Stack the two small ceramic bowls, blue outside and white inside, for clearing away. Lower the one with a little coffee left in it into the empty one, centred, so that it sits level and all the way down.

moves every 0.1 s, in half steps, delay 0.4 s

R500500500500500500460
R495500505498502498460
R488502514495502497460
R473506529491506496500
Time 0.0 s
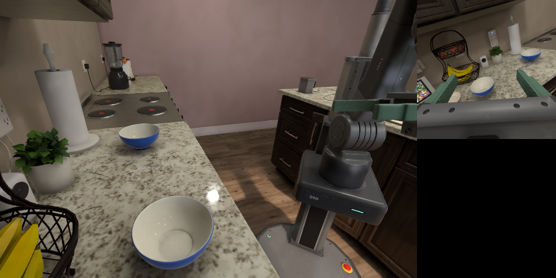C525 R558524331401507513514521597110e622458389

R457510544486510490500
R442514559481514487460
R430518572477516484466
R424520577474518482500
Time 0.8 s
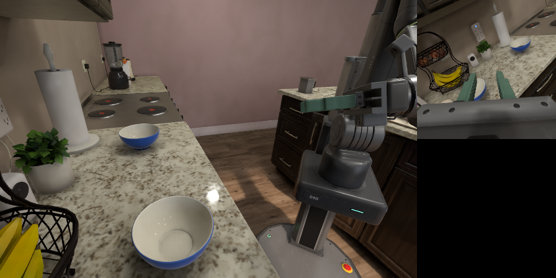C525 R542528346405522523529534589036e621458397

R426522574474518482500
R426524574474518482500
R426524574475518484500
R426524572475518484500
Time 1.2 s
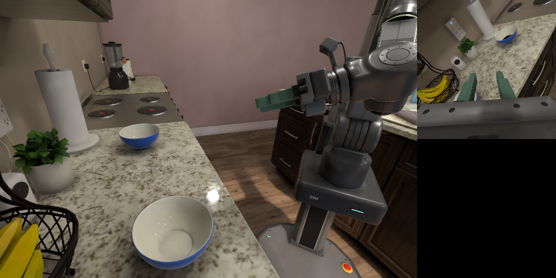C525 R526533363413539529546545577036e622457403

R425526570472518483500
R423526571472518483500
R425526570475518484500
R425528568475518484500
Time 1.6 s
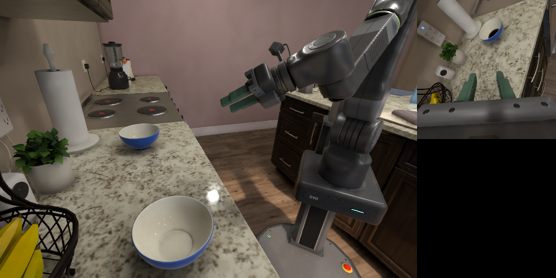C525 R510538379423555532561551560036e619457403

R425530568474518482500
R425530568474518482500
R427532566474518482500
R428536564475518484500
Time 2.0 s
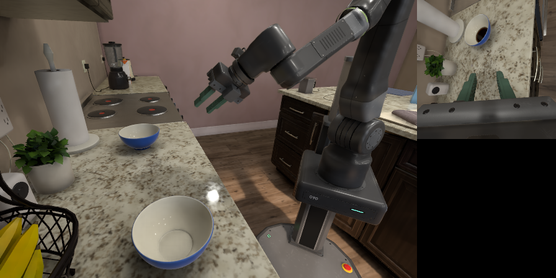C525 R493544394435570529575553540036e610458399

R428538564475518484500
R430540561474518482500
R431546557474518482500
R437550548477516486500
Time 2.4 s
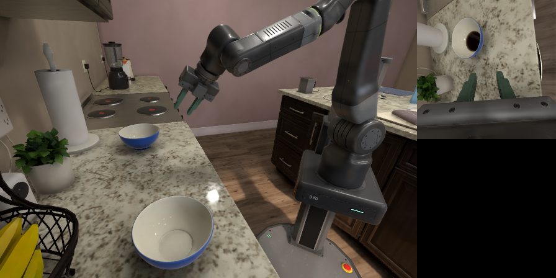C525 R477551409449583521586548520036e592462398

R450550537481514487500
R468542524486510490500
R482532511489508494500
R494516503
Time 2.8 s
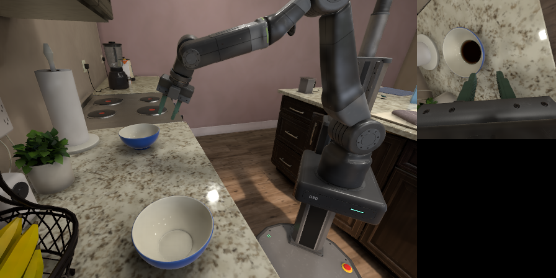C525 R461561421462592511593538499036e571471402

R500504500
hold
hold
hold
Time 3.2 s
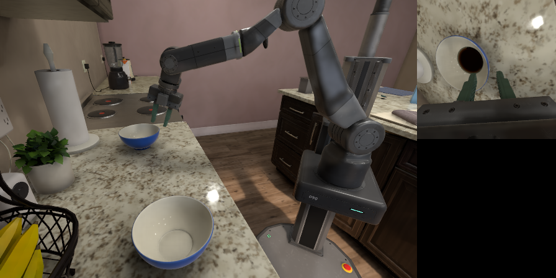C525 R454569426469595503595531489036e558479406

hold
hold
R504498497
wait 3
R502502502
R500510502
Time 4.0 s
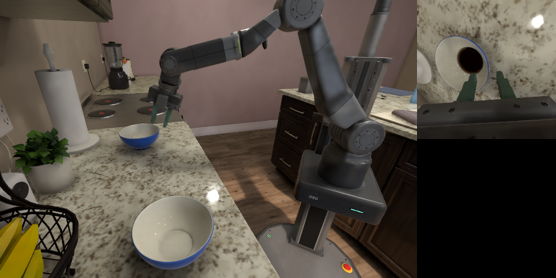C525 R454570426469595504594531489036e557480406

R496524501
R492534501
R488538502500500500500
R490538502
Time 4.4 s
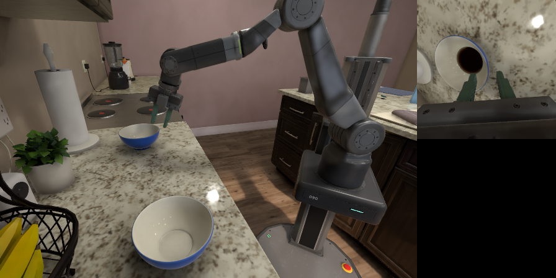C525 R454570426469595504594531489036e557480406

R492528501
R496516501500500500464
R500506500
R502502500
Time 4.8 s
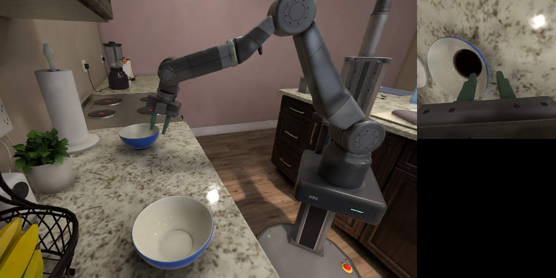C525 R452578426470595504595531489036e553483406

hold
hold
hold
hold
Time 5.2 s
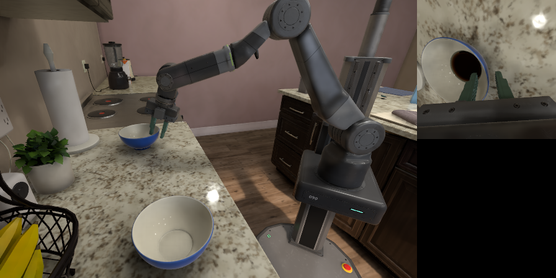C525 R451581426470595504595531489021e551485407

hold
R502488498
R503476495
R509456484500498502500
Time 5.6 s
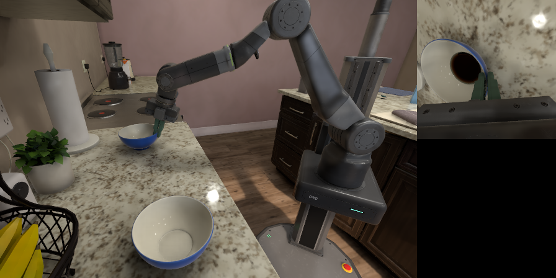C525 R451582426470595503595531489004e551485407

R519442468501496504500
R531436444501490504500
R537442424500484502500
R543452409500482502500
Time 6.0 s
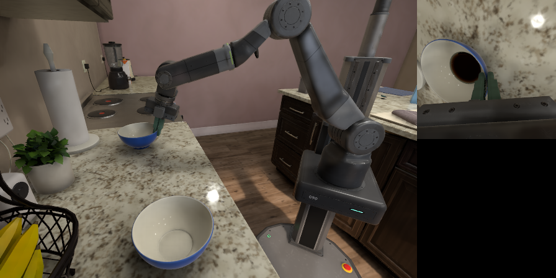C525 R451579426471596503595529489004e551485406

R546464404500482502500
R547470402498480502500
R549476402498480500500
R549480402498480500500
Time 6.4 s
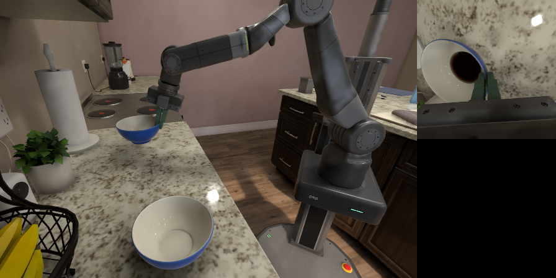C525 R458567412470595501595530498004e560478402

R549484402500480502500
R549488402500480502500
R551490401498480502500
R551492401498480502500
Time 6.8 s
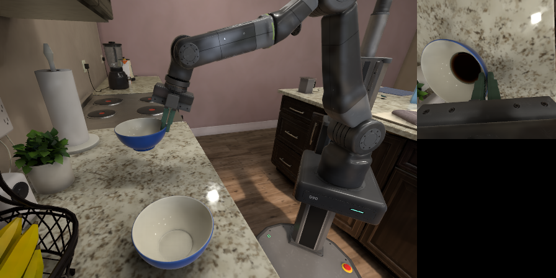C525 R468562391470595496595530511004e570471395

R551492399498480502500
R549496400498480500500
R549496402498480500500
R549498402498480502500
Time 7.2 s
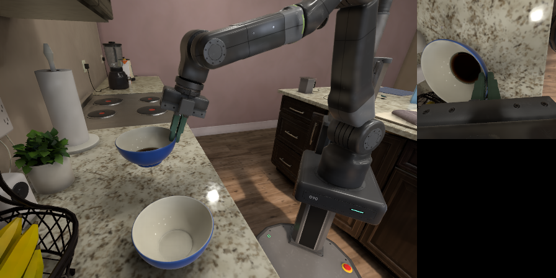C525 R479560370471595492592530526004e579468390

R550498404498482502500
R544500417498484500500
R535500433498486500500
R524500455498490502500
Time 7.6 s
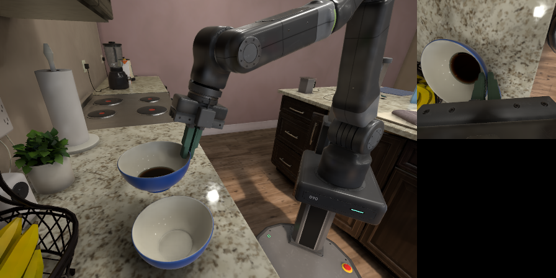C525 R489560348473596488587530539004e585467384

R516498475498494502500
R508498490
R504496497
hold
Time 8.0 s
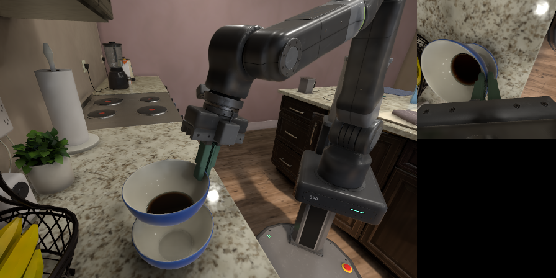C525 R497561331475596484582529549004e588467379

hold
hold
R502496502498500502500
hold
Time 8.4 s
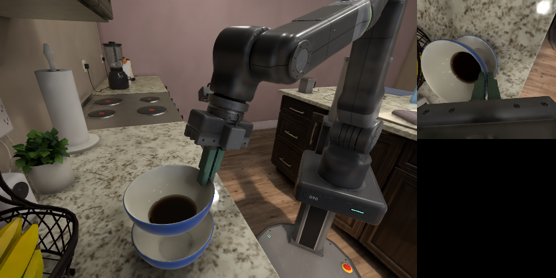C525 R499561329475596484581530550004e588467378

hold
R503502504
R503514504
R503532504499500504500
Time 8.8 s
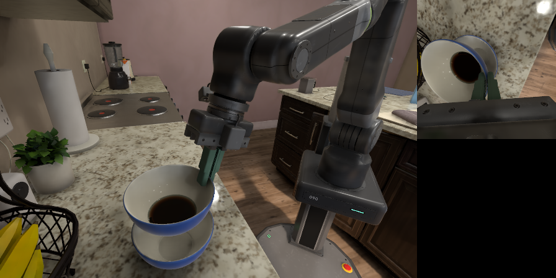C525 R499561329475595484581530550004e588467378

R502544502
R502546502498500502500
R502540502
R502528502
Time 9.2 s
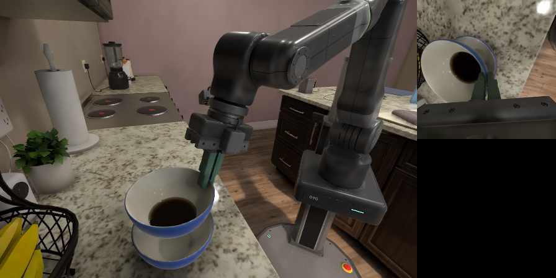C525 R499564329475595484581530550004e588467377

R502514502
R502504502
hold
hold
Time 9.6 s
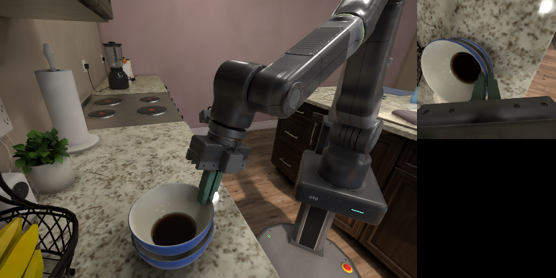C525 R499574329474595483581531550004e585469375

hold
R502500502500500500532
hold
hold
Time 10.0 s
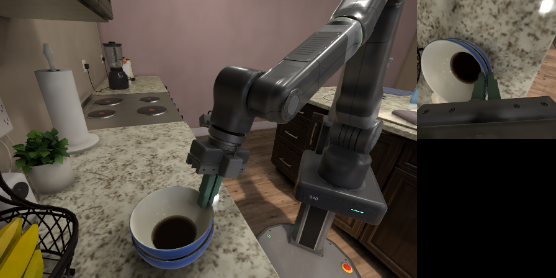C525 R499575329474595483581531550004e584470374

hold
hold
R502498500
hold
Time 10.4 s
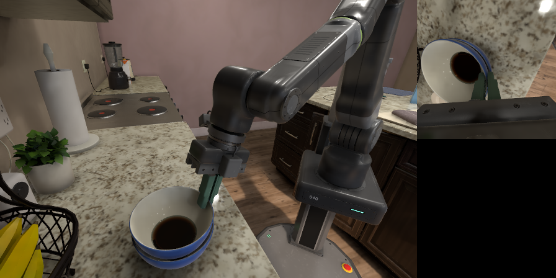C525 R499575329475595483581531550004e584470374

hold
R505492503
R507484505
R514468508498500502500
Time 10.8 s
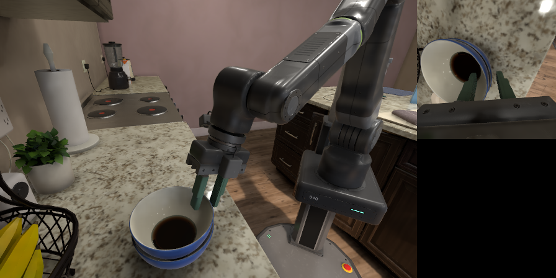C525 R499576329474595483581531550036e584470374

R521450513499500504500
R534434522497500505540
R548426530497500505540
R557434536497500505540
